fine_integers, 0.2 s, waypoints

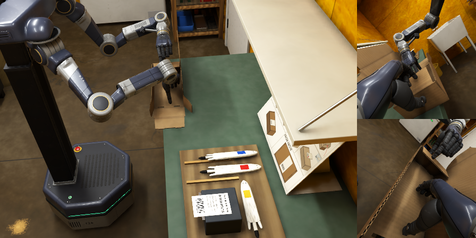R 521 -120 856, 8 1 -100, 6 100 2, 92, tips 15 -7 124, 21 100 125, 4 100 125, -12 101 121, -28 99 105. L 498 51 911, -2 -53 -85, 4 85 -53, 30, tips 15 -17 124, 15 -80 126, 6 -44 74, -10 -40 66, -21 -39 59. Base. Camera 494 -1429 1870, 3 74 -67, 99 -9 -5
52093,-11993,85567,955,30606,194,9214,1499,-679,12415,2138,10042,12486,399,10029,12508,-1227,10083,12115,-2760,9905,10513,49809,5148,91088,-640,-30148,8608,3039,1504,-1654,12447,1499,-8034,12569,622,-4352,7417,-971,-4005,6562,-2094,-3924,5935,0,0,0

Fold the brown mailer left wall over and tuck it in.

52035,-11970,83791,1004,30767,72,7686,1814,422,12616,2134,9977,12492,288,10442,12654,-1222,10095,12111,-2779,10052,10480,49979,4914,90335,-619,-30686,6140,0,1604,-3854,11947,1698,-5634,12069,622,-4350,7128,-971,-4005,6262,-2094,-3924,5635,18,-2,2
